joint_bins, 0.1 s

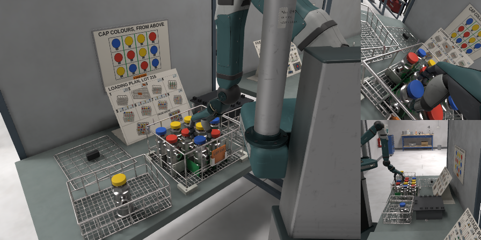R joints -49 42 138 -37 2, 310 318 905, -2 1 -100, 67 75 -1, 58, tips 15 10 125, 24 84 125, 6 84 125. Torso joints 757. Base. Camera -559 307 1443, 88 9 -46, 7 -100 -6

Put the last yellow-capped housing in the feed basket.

128 122 130 132 128 154 128 128 128 128 128 128 128 128 128 128 128 128 128
